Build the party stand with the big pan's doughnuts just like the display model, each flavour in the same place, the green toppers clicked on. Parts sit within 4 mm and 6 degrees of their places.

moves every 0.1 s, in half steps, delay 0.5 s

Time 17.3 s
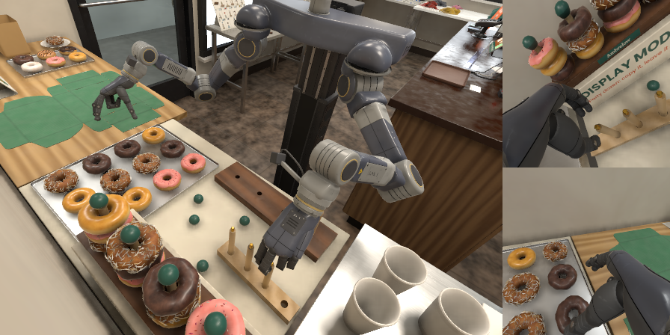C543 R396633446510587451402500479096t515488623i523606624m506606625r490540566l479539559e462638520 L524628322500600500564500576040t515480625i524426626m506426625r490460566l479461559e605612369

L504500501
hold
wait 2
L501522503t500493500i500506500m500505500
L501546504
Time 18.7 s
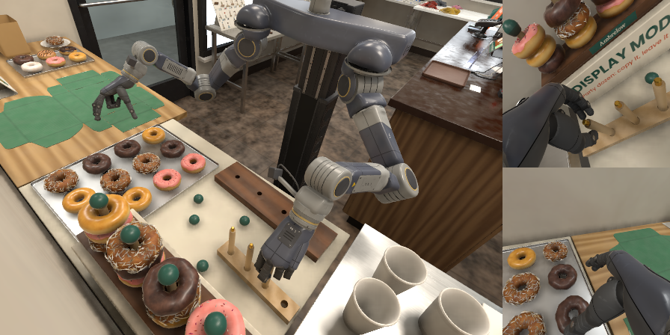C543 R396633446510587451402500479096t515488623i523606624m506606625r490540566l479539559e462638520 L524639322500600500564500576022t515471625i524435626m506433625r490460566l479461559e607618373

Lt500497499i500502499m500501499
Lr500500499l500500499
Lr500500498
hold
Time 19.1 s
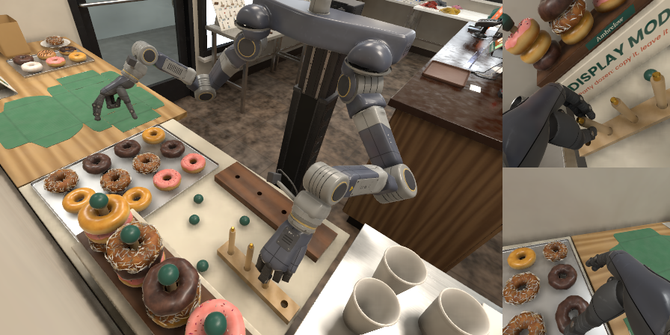C543 R396633446510587451402500479096t515488623i523606624m506606625r490540566l479539559e462638520 L524642322500600500564500576011t515466625i524442626m506439626r490460566l479461559e607619374

hold
L501494503
L502478501
L501458503
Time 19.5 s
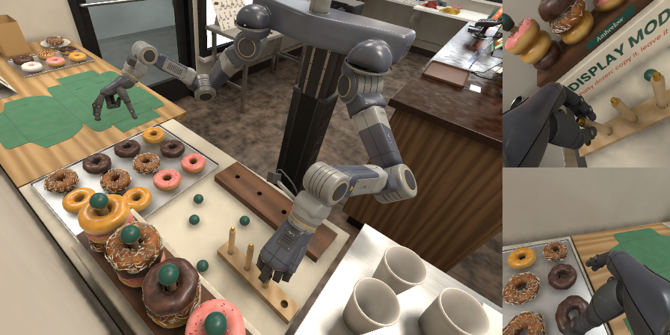C543 R396633446510587451402500479096t515488623i523606624m506606625r490540566l479539559e462638520 L524642322500600500564500576009t515466625i524444626m506439625r490460565l479461559e607619374

L503448511
L507446523
L517450552
L525460579e525496506
L530476596
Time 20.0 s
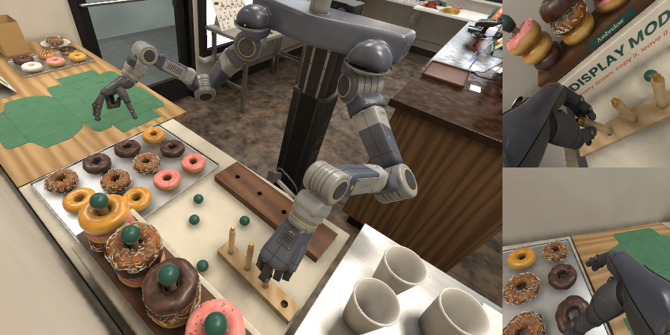C543 R396633446510587451402500479096t515488623i523606624m506606625r490540566l479539559e462638520 L524640322500600500564500576009t515465625i524443626m506439625r490460564l478461558e607619373

L532488603
L532496603
L530502602e520520521
L530506602e519518521
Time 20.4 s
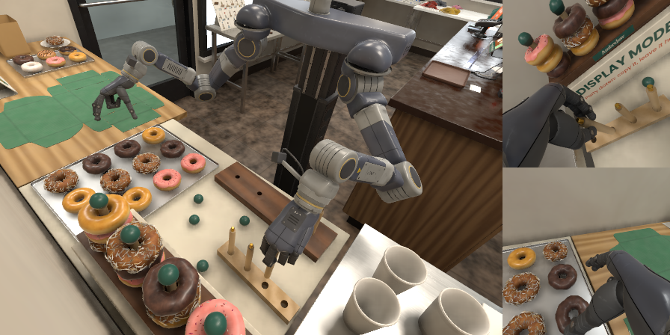C543 R396633446510587451402500479096t515488623i523606624m506606625r490540566l479539559e462638520 L526629327500600500565500576009t515465625i524443626m506439625r490460564l478461558e608615371

L532506603e515516518
L530506596e522496509
L526506584e532474500
L520504561e530464493
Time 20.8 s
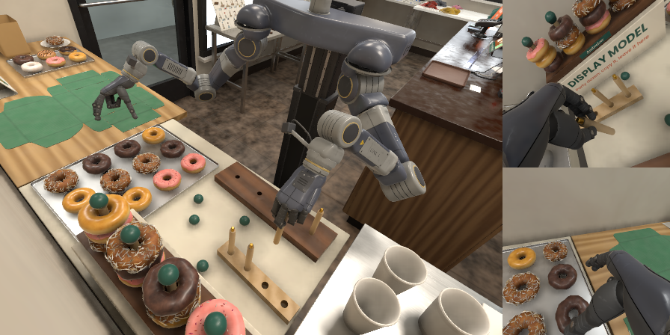C543 R396633446510587451402500479096t515488623i523606624m506606625r490540566l479539559e462638520 L532625349500600499564501576009t515465625i524443626m506439625r490460564l478461558e614619376

L512504540e521466492
L507502519e511480493
L504500508e503492497
Le500498500
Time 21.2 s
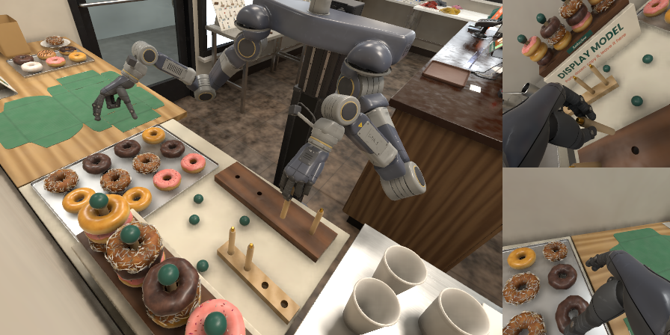C543 R396633446510587451402500479096t515488623i523606624m506606625r490540566l479539559e461638520 L538626368500600499564501577009t515465625i524443626m506439625r490460564l478461558e619621380

hold
L502502501
L503518503
L503534503
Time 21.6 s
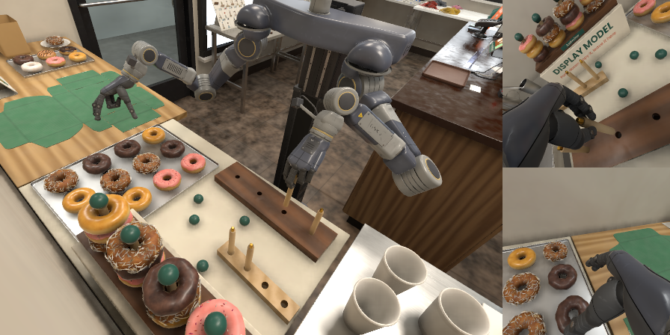C543 R396633446510587451402500479096t515488623i523606624m506606625r490540566l479539559e461638520 L541627379500600500564500576009t515465625i524443626m506439625r490460564l478461558e623615379

L503536503
L504528501
L502520501
L501514503
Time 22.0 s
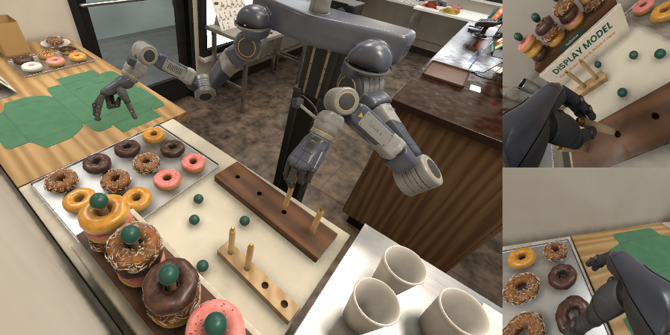C543 R396633446510587451402500479096t515488623i523606624m506606625r490540566l479539559e461638520 L541628379500600500564500576009t515465625i524443626m506439625r490460564l478461558e624615379

L501512503
L501512503
L502516501
L500518500
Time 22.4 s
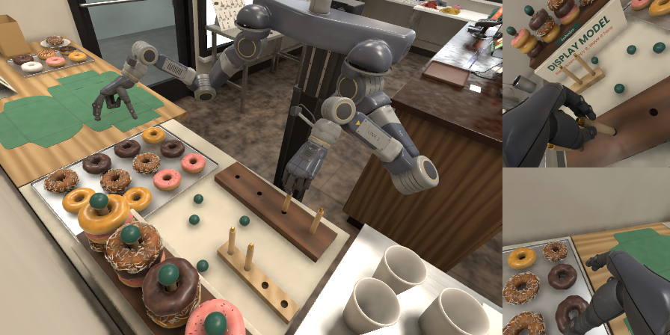C543 R396633446510587451402500479096t515488623i523606624m506606625r490540566l479539559e461638520 L542635380500600500564500576009t515465625i524443626m506439625r490460564l478461558e627620384

L500516500
L500512500
hold
L502500501
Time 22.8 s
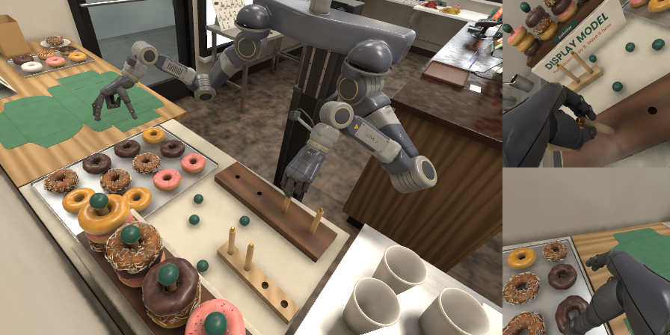C543 R396633446510587451402500479096t515488623i523606624m506606625r490540566l479539559e461638520 L542638380500600500565500576009t515465625i524443626m506439625r490460564l478461558e628622387

hold
hold
L502500501t501498500l500500499
L502502501t500499500i500501500m500501500
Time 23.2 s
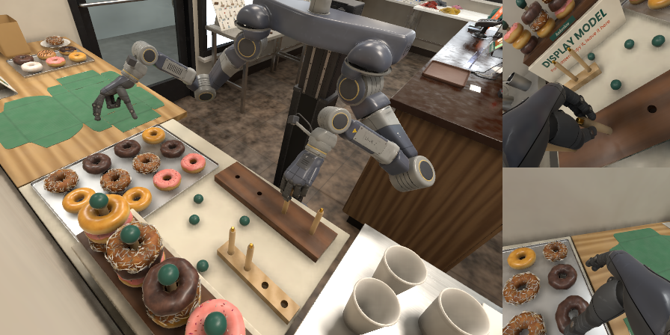C543 R396633446510587451402500479096t515488623i523606624m506606625r490540566l479539559e461638520 L541641380500600500564500576009t515465625i524443626m506439625r490460564l478461558e629624389

Lt500501500i500499500m500499500l500500501
L501496503t500502500i500497500m500498500l500500501
L501478503t500504500i500496500m500496500
L502460501t500505500i500495500m500495500
L501448498t500511500i500487500m500489500r500500501e478468457
L498442493t500511500i499486500m500489500r500500502l501500501
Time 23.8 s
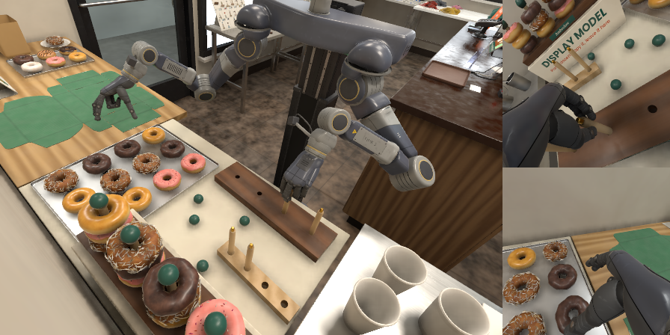C543 R396633446510587451402500479096t515488623i523606624m506606625r490540566l479539559e461638520 L541642379500600500564500576010t515466625i524443626m506439625r490460564l478461558e629624390

L484444472m500494500
L470450448t500504499
L457466430i500499500
L451482417e466470468
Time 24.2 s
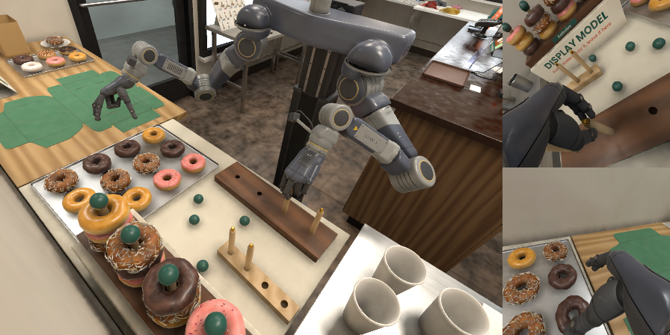C543 R396633446510587451402500479096t515488623i523606624m506606625r490540566l479539559e461638520 L541639379500600500564500576016t515469625i524440626m506436625r490460564l478461558e627622387

L448494412e471474474
L448500412
L448508412
L448514412
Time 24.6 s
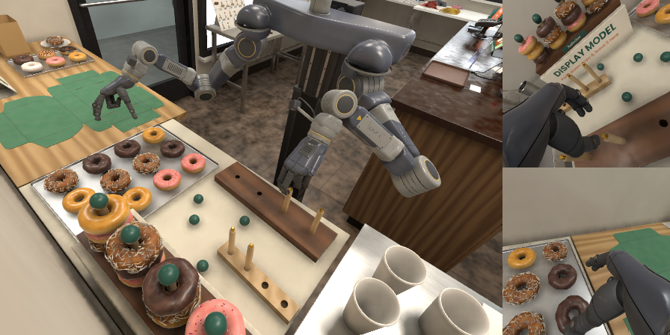C543 R396633446510587451402500479096t515488623i523606624m506606625r490540566l479539559e461638520 L538626373500600500565500576039t515480625i524426626m506426625r490460566l479461559e621614376

L453516418e463488484
L460516428
L470512448
L483508467
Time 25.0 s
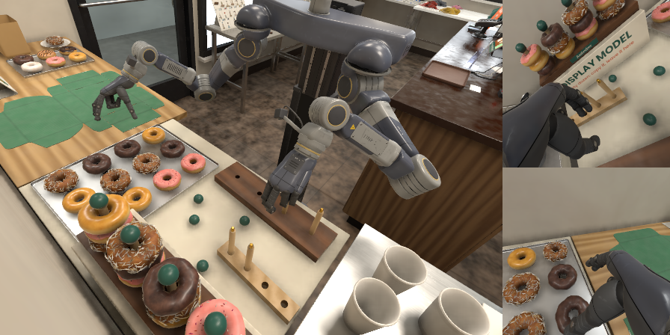C543 R396633446510587451402500479096t515488623i523606624m506606625r490540566l479539559e461638520 L528623357501600501565499576040t515481624i524426626m506426625r490460566l479461559e613608370

L492504485
hold
hold
hold
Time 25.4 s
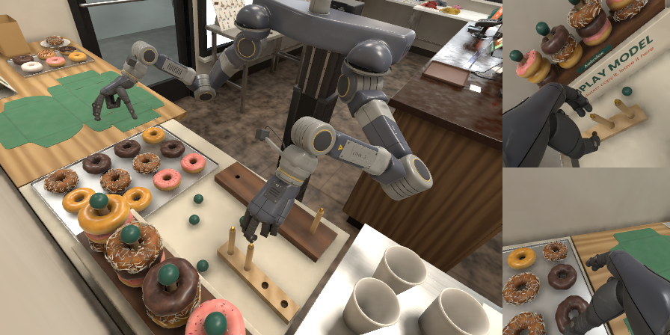C543 R396633446510587451402500479096t515488623i523606624m506606625r490540566l479539559e462638520 L515627337500600501565499576040t515481624i524426626m506426625r490460566l479461559e604606366

L504526501t500495500i500506500m500505500
L504550501
L504554501i500507500m500505500
L504546501t500496500i500507500m500505500e507522511
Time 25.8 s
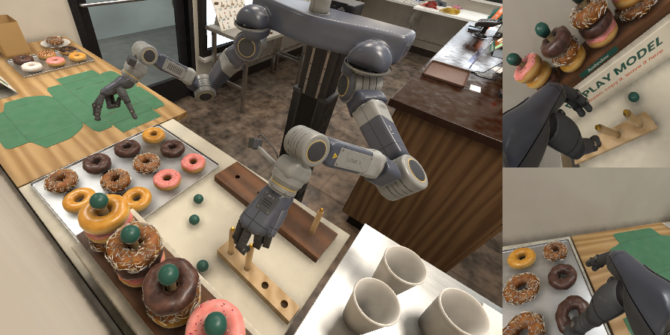C543 R396633446510587451402500479096t515488623i523606624m506606625r490540566l479539559e462638520 L513628332500600500565500576040t515481624i524426626m506426625r490460566l479461559e602606366

L503536503i500507500m500505500e506514508
L501524503t500496500i500507499m500505500
Lt500496500i500507499m500505500
L502502501t500496500i500506500m500505500
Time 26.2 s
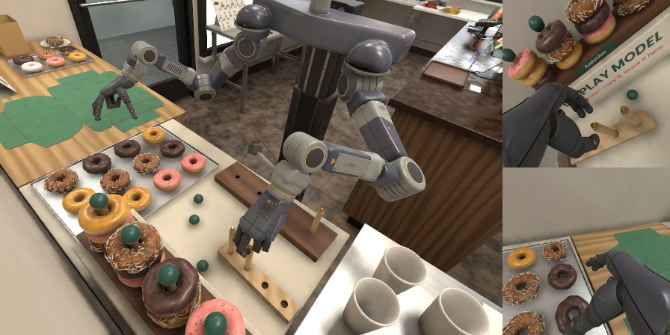C543 R396633446510587451402500479096t515488623i523606624m506606625r490540566l479539559e462638520 L513633332500600500565500576033t515477624i524430626m506430625r490460566l479461559e603609367

Lt500496500i500504500m500505500
Lt500496500i500505500m500505500
Lt500496500i500505500m500505500
Lt500499500m500501500
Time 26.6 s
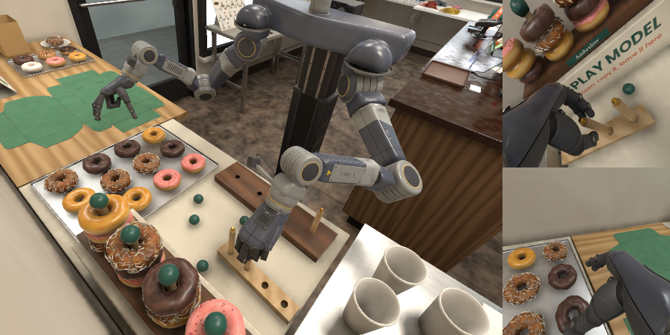C543 R396633446510587451402500479096t515488623i523606624m506606625r490540566l479539559e462638520 L513641332500600500565500576021t515473624i524439626m506436625r490460566l479461559e604613369

Lt500498499i499500499m500501499r500500499l500500499
hold
Lr500500498l500500498
L502496501
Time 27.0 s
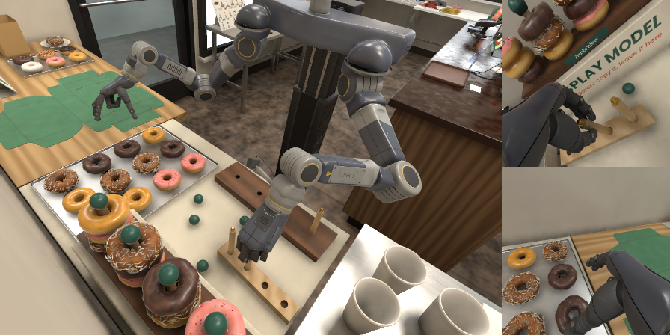C543 R396633446510587451402500479096t515488623i523606624m506606625r490540566l479539559e462638520 L513642332500600500565500576012t515469624i524444625m506441626r490460566l479461559e604613369

L501478503
L501456504
L504444514
L507442532
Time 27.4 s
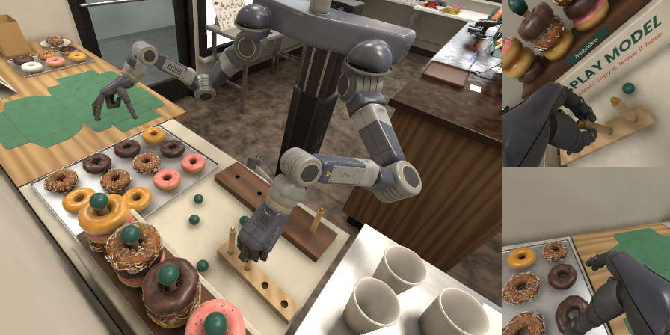C543 R396633446510587451402500479096t515488623i523606624m506606625r490540566l479539559e462638520 L513642332500600500564500576010t515469624i523446625m506442626r490460565l479461559e604613369

L510450562e504480493
L513464590e508488496
L518478607e506500500
L519490611e499506502
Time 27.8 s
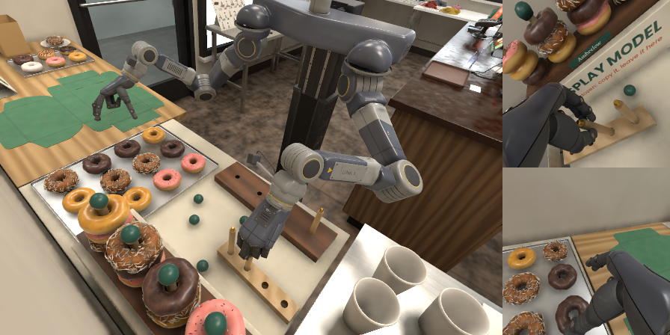C543 R396633446510587451402500479096t515488623i523606624m506606625r490540566l479539559e462638520 L513637332500600500564500576010t515469624i523445625m506442626r491460564l479461557e603611368

L517496610e491508501
L516502612e481508500
L516504612e475502494
L517504610e472472483
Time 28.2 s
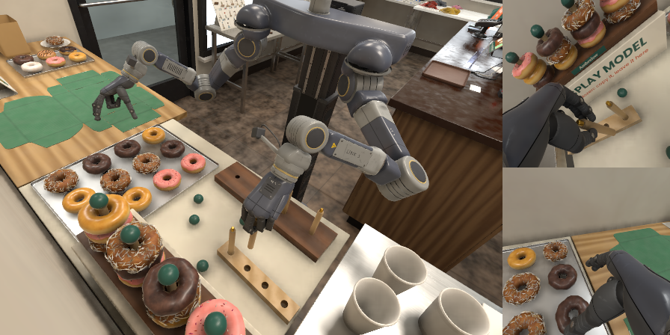C543 R396633446510587451402500479096t515488623i523606624m506606625r490540566l479539559e462638520 L514628342500600500564500576010t515469624i523445625m506442626r491460563l479461557e604608367

L517506604e469440473
L514508593e463424471
L511506571e463432478
L508504547e471450486
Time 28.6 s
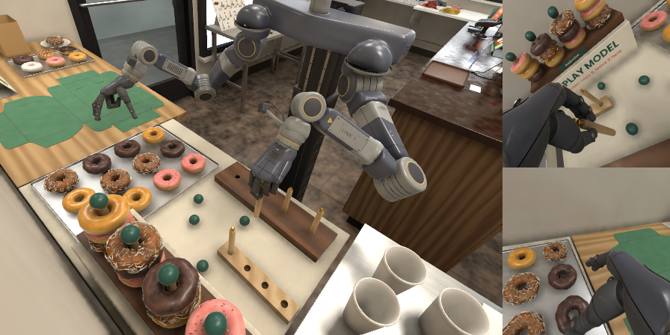C543 R396633446510587451402500479096t515488623i523606624m506606625r490540566l479539559e462638520 L518626369500600499564501576010t515469624i523445625m506442626r491460563l479461557e603609367

L505502523e485474495
hold
hold
hold
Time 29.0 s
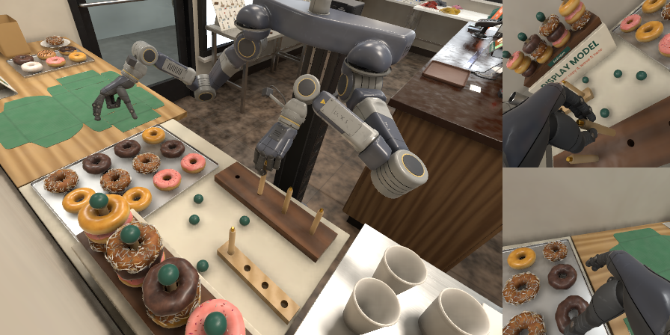C543 R396633446510587451402500479096t515488623i523606624m506606625r490540566l479539559e461638520 L522627391500600499564501576010t515469624i523445625m506442626r491460563l479461557e596599363

L501516503e507490498
L499534502e511484497
L502536501e511492499
L502528501
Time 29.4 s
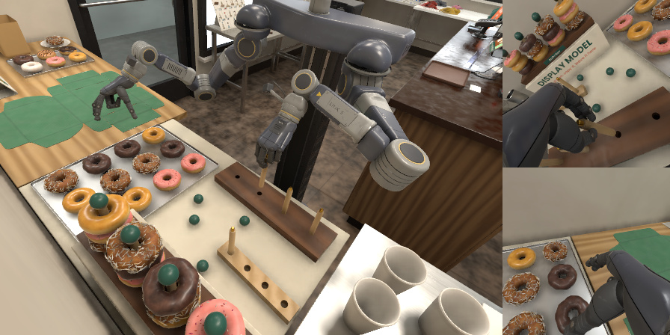C543 R396633446510587451402500479096t515488623i523606624m506606625r490540566l479539559e461638520 L522628397500600500564500577010t515469624i523445625m506442626r491460563l479461557e592592361

L502520501
L502514501
L502512501
L502512501
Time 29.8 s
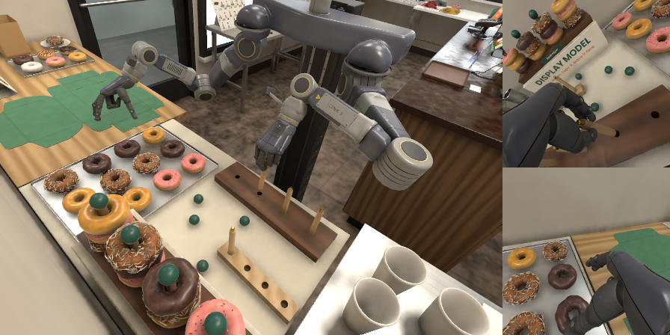C543 R396633446510587451402500479096t515488623i523606624m506606625r490540566l479539559e461638520 L522630397500600500564500576010t515469624i523445625m506442626r491460563l479461557e593590361

L502516501
L501518503
L501516503
L500510500
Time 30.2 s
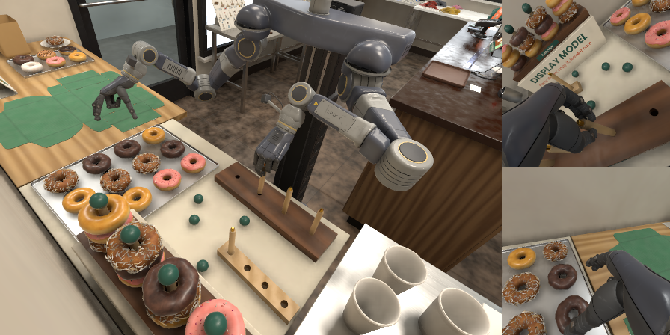C543 R396633446510587451402500479096t515488623i523606624m506606625r490540566l479539559e461638520 L522637397500600500565500576010t515469624i523445625m506442626r491460563l479461557e594592361

L500506500
hold
hold
hold
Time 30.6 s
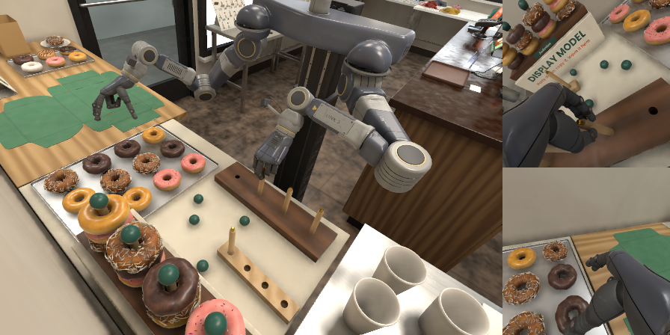C543 R396633446510587451402500479096t515488623i523606624m506606625r490540566l479539559e461638520 L522640397500600500564500576010t515469624i523445625m506442626r491460563l479461557e595594361

Lt500499500
L504500501t500499500m500501500
Lt500502500i500498500m500498500
L502496501t500503500i500497500m500497500
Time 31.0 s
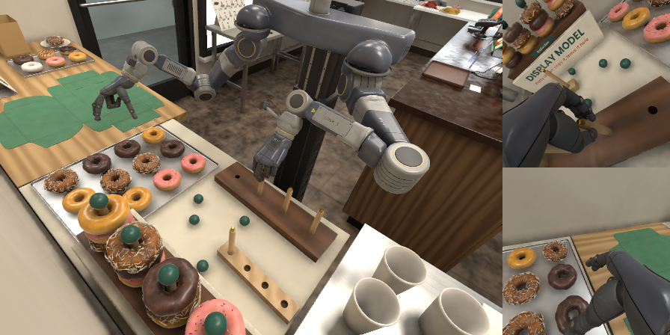C543 R396633446510587451402500479096t515488623i523606624m506606625r490540566l479539559e461638520 L522642397500600500564500576010t515469624i523445625m506442626r491460563l479461557e595594362

L501478503t500504500i500495500m500495500
L501458503t500508500i500488500m500490500r500500501l500500501e491474495
L501446498t500511500i500484500m500486500
L499442491t500506500m500490500r500500502l500500502
L490444467
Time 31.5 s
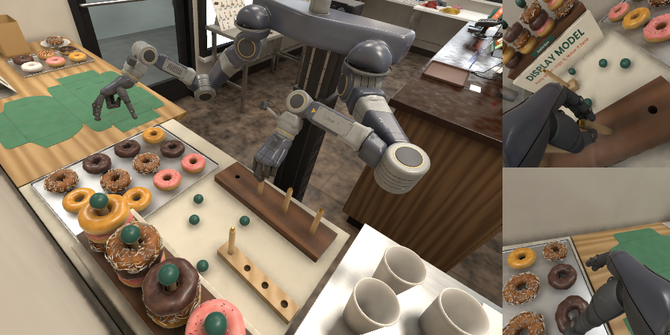C543 R396633446510587451402500479096t515488623i523606624m506606625r490540566l479539559e461638520 L522642397500600500564500576012t515470624i523444625m506441626r491460563l479461557e595594362

L480452439
L472466417e537486503
L467482405e532494504
L465494400e527502502
